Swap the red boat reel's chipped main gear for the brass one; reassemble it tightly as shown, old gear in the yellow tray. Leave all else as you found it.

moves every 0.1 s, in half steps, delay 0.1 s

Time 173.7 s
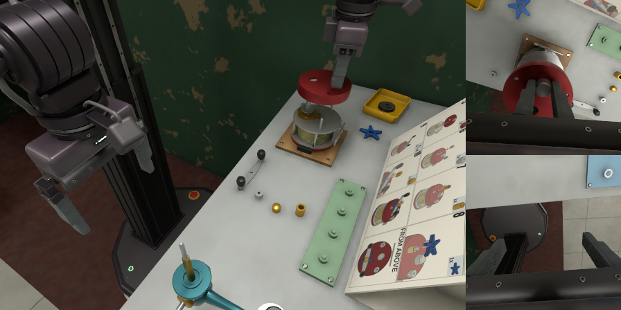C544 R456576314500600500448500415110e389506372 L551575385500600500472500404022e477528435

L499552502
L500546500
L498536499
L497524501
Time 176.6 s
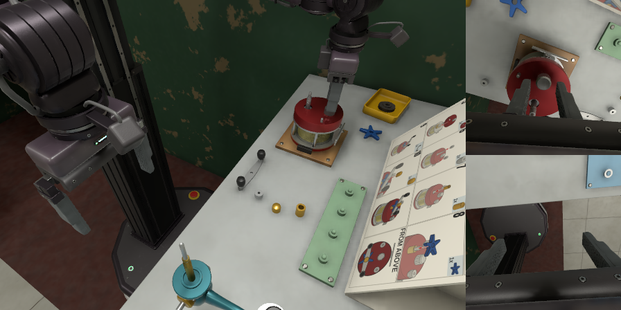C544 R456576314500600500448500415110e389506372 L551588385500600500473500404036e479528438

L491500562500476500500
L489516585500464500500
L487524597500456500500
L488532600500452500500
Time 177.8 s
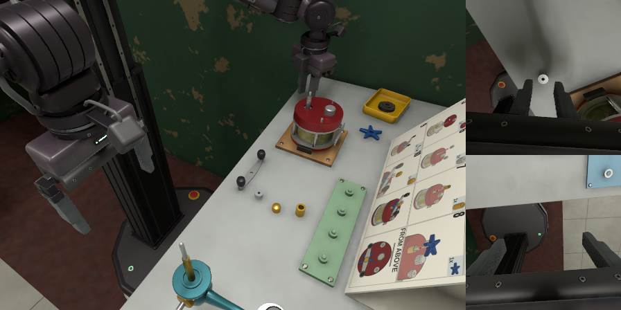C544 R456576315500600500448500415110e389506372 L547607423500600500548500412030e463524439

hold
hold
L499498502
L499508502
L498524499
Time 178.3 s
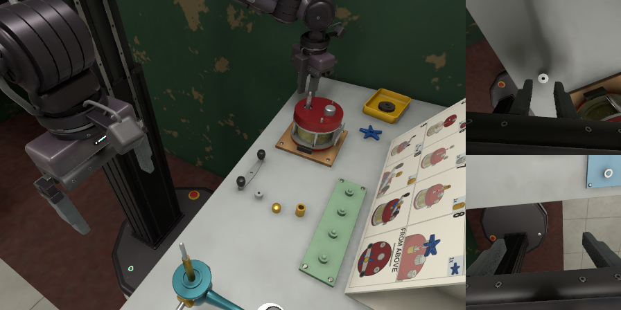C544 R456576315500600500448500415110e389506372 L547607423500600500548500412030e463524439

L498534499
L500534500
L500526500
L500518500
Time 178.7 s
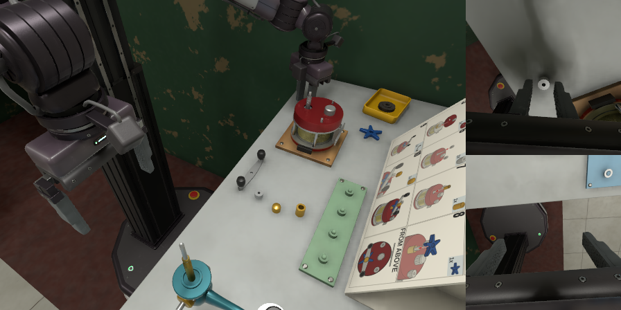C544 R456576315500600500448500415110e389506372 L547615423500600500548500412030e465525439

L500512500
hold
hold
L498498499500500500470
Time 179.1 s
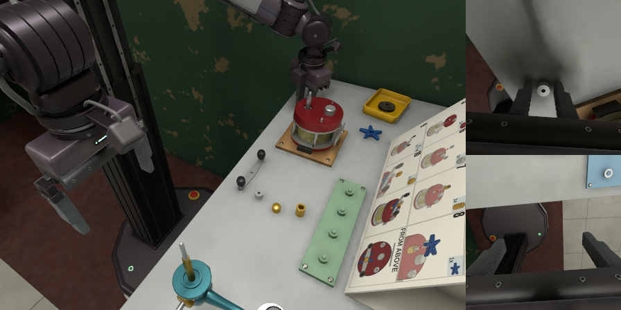C544 R456576315500600500448500415110e389506372 L547617423500600500548500412030e466525439

hold
hold
hold
hold
hold
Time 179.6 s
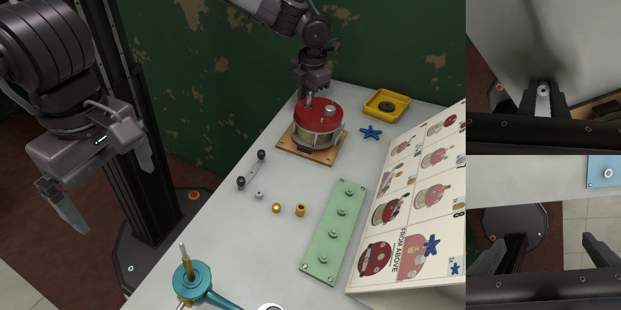C544 R456576315500600500448500415110e389506372 L547617423500600500548500412017e466525439

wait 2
L499482502500478500500
L500462500500456500500
L502450488500438500500
L505446474500426500500
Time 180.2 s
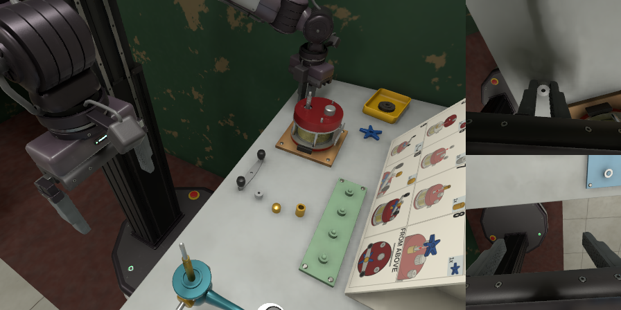C544 R456576315500600500448500415110e389506372 L547613423500600499562500421016e464525437

L512440455502420501500
L518436438502420501500
L520438431500420500500
L522442427500420500500
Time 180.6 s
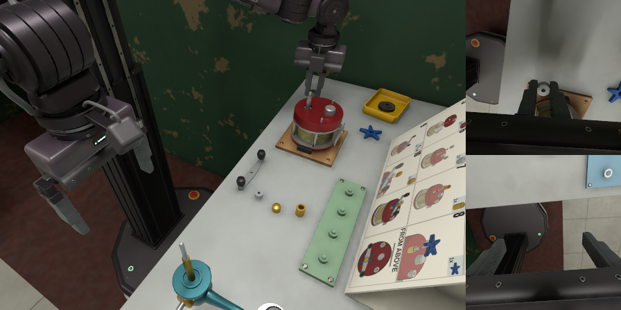C544 R456576314500600500448500415110e389506372 L550600413500600500595500470016e465525435

L520450431500422500500
L517460440500424500500
L512474455499434502500
L507486473500448500500
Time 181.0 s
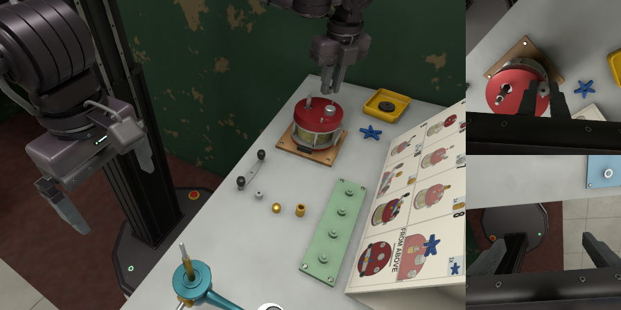C544 R456576314500600500448500415110e389506372 L554589398500600500595500530016e479528439

L502494488500472500500
hold
hold
hold
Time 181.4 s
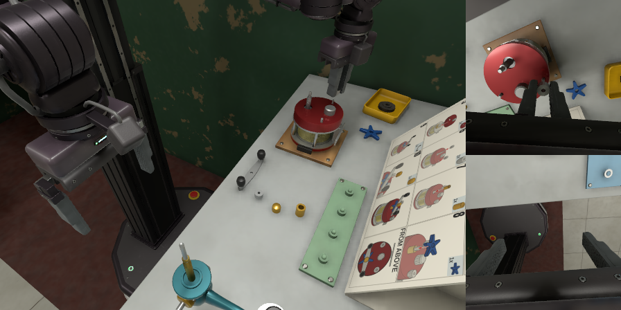C544 R456576314500600500448500415110e389506372 L556587394500600500585500552016e484529438

L500508500
L500516500
L498514499
L498510499499494497500
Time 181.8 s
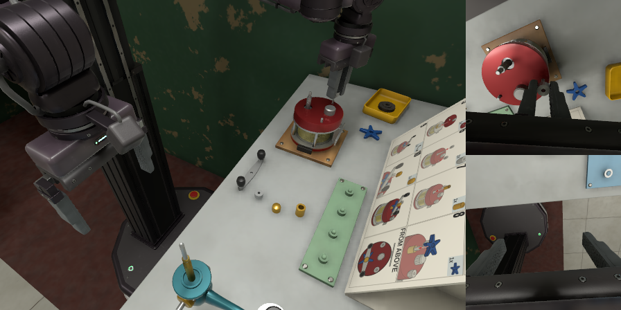C544 R456576314500600500448500415110e389506372 L556589394499600500585500552016e483529435

L497508501499470497500
L497506501500446500500
L499504502500436500500e508502488
L500504500500432500500
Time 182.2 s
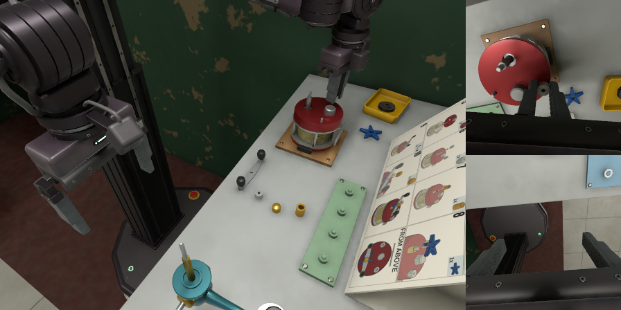C544 R456576314500600500448500415110e389506372 L556591394500600500567500574016e482529432

L497504501500432500500
L497502501500438500500
L498500499500464500500
L499498502502488501500
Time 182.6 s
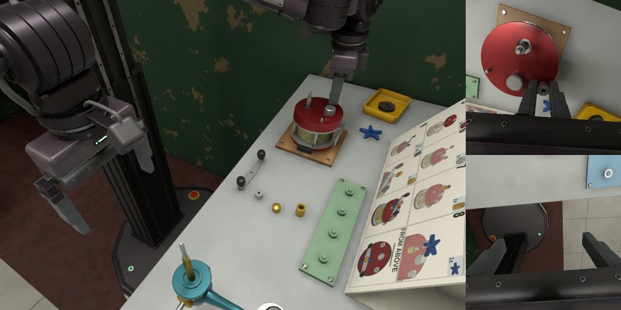C544 R456576314500600500448500415110e389506373 L556592394501600499528500596016e483529428

L499498502
hold
hold
L498504499
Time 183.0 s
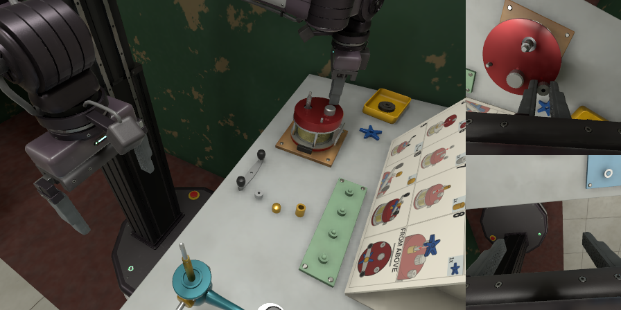C544 R456576314500600500448500415110e389506373 L556592394500600500523500597016e485529428

L498510499498508499500
L499508502500550500500
L499504502500594500500
L499504502500610500500
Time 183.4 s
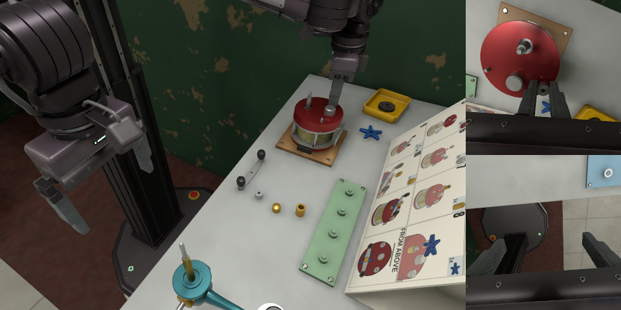C544 R456576314500600500448500415110e389506373 L556593394500600500538500592016e483529428

L499504502500614500500
L499504502500616500500
L499504502500616500500
L499504502500614500500
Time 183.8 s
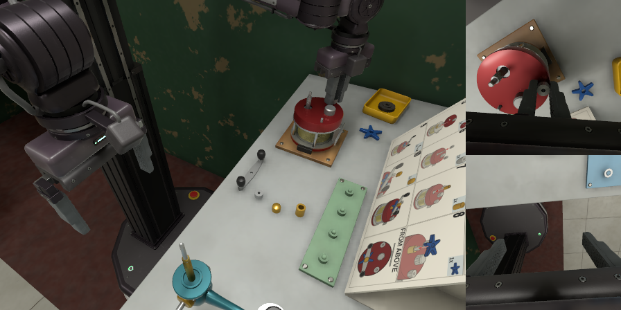C544 R456576315500600500448500415110e389506373 L556593394500600499595500531016e480529434

L499504502501614498500
L499504502501616498500
L499504502500616500500
L499504502500614500500
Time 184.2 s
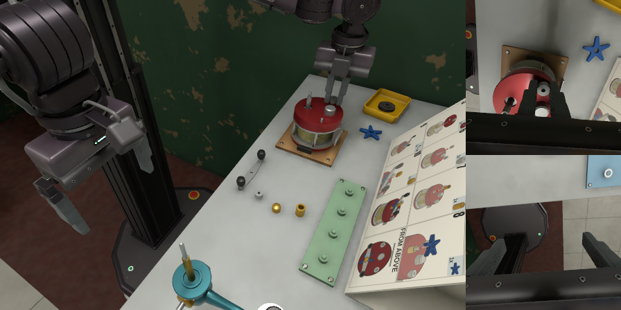C544 R456576314500600500448500415110e389506373 L556593394500600499585500447016e478528437

L499504502501614498500
L499504502501616498500
L499504502500616500500
L499504502500614500500
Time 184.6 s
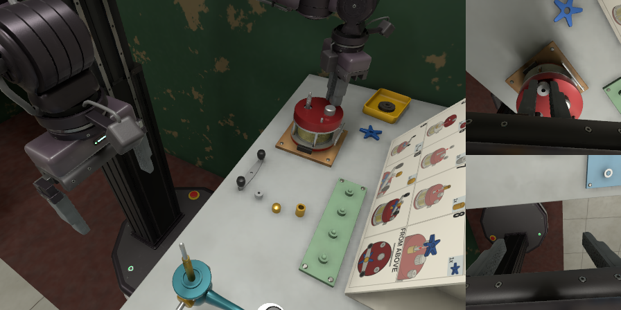C544 R456576314500600500448500415110e389506373 L556593394500600500513500401016e477528438

L499504502501614498500
L499504502501616498500e522500504
L499504502500616500500
L499504502500616500500
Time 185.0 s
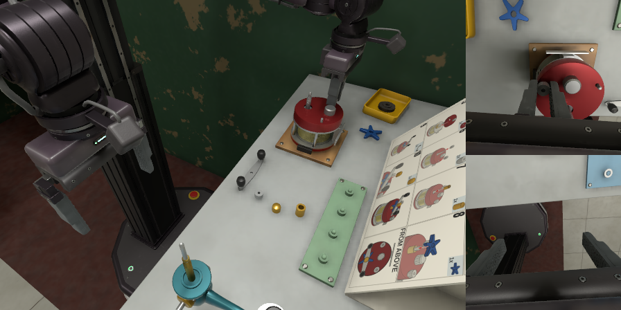C544 R456576315500600500448500415110e389506373 L556593394500600500425500434016e481529438

L499502502501616498500
L500502500501614498500
L500502500501614498500
L500502500500616500500
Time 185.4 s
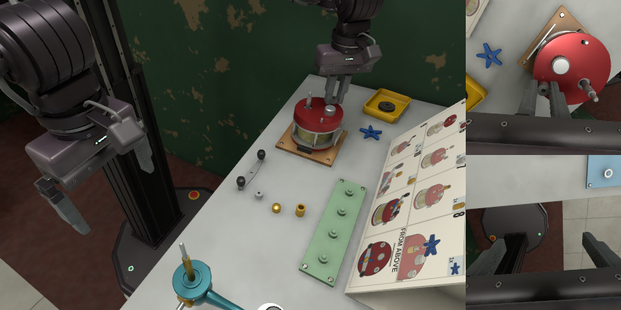C544 R456576314500600500448500415110e389506372 L556593394500600500400500505016e485529438

L499502502500616500500e530498513
L499502502501616498500e511498512
L499502502501614498500e503498510
L499502502501614498500e503498510
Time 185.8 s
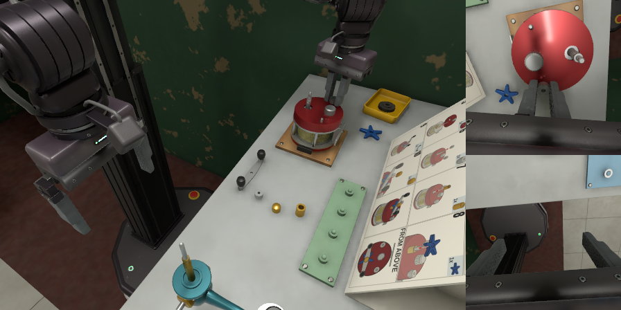C544 R456576314500600500448500415110e389506372 L556593394500600500449500586016e491529439

L499502502500616500500e502498507
L499502502500616500500e501500504
L499502502500616500500e502500505
L499502502500614500500e502500505
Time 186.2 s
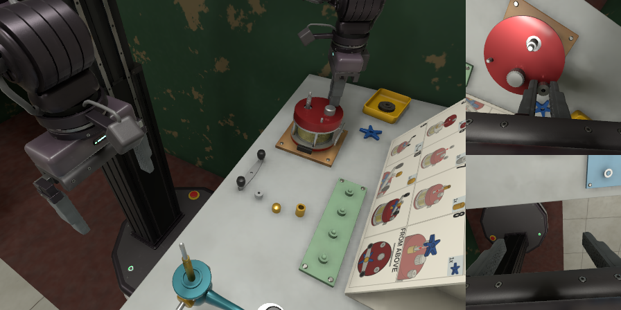C544 R456576314500600500448500415110e389506372 L556593394500600500534500594016e491529439

L499502502500606500510e504500506
L499500502500566500500
L499500502500524500500
hold
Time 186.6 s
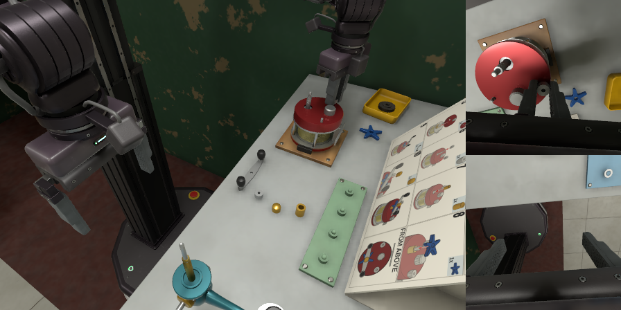C544 R456576314500600500448500415110e389506372 L556593394500600500581500558016e491529440

hold
L498500499
hold
hold
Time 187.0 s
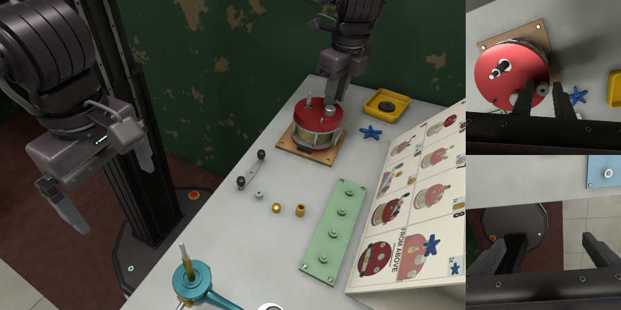C544 R456576315500600500448500415110e389506373 L556593394500600500582500557026e492528440

hold
L499498502500452500500
L499498502500402500500
L496498501500386500500
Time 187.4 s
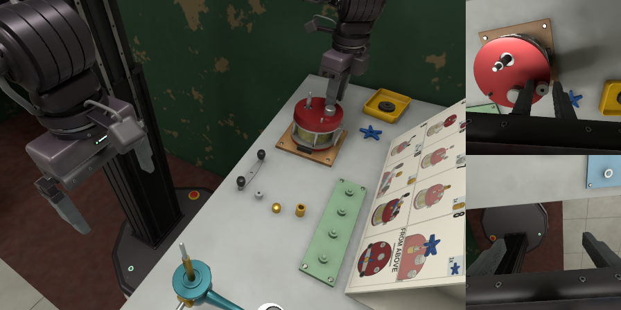C544 R456576315500600500448500415110e389506373 L556593394500600500565500576026e490529439

L496498501501386498500
L497500501501388498500
L500500500500388500500
L500498500500390500500
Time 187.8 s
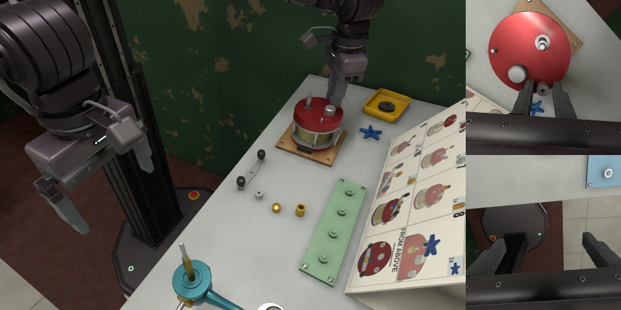C544 R456576315500600500448500415110e389506373 L556593394500600500482500598026e483529438

L498498499501390498500
L497498501501388498500
L497498501501388498500
L497498501500388500500
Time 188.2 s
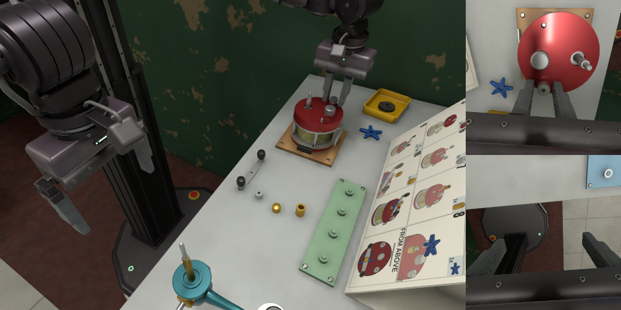C544 R456576314500600500448500415110e389506372 L556593394500600500413500550026e479528438

L497500501500386500500
L500500500500386500500
L500498500500388500500
L499498502500388500500
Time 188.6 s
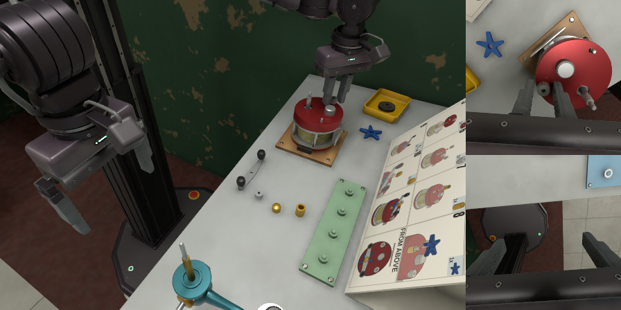C544 R456576314500600500448500415110e389506372 L556593394500600500411500455026e477528438

L497498501501388498500
L497498501500388500500
L499498502500388500500e513502481
L498500499500388500500
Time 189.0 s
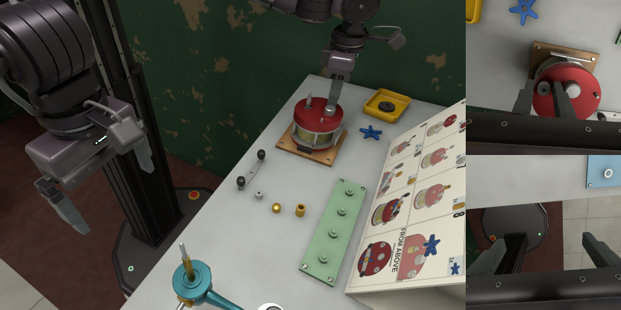C544 R456576315500600500448500415110e389506372 L556593394500600499467499406026e478528437

L498500499500388500500
L497498501502388501500
L499498502502388501500
L499500502500388500500
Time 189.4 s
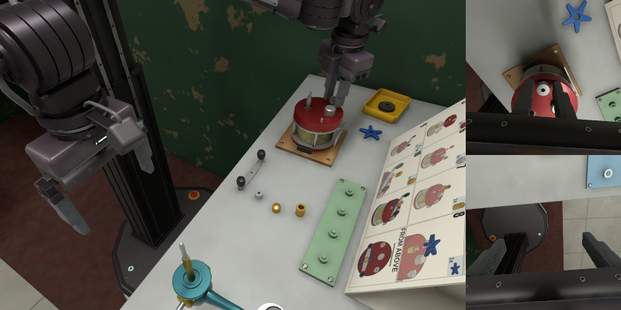C544 R456576314500600500448500415110e389506372 L556593394500600500552500414026e481529432

L497498501500388500500e508500471
L498498499500388500500e506500489
L500500500500388500500e503500497
L499500502500388500500e502500501
